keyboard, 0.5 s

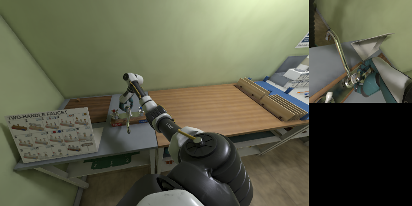R -198 544 540, 0 100 0, -83 0 -56, 32, tips 15 22 124, 24 70 126, 7 69 125, -10 40 64, -22 40 58. Base. Head -48 42. Camera 689, 0 67 74, 100 0 0

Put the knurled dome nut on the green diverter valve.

> f1 e21 x17 thumb 2 15 -4 index 0 -8 -2 middle -1 -7 -3 ring 0 0 -5 little 0 0 -2
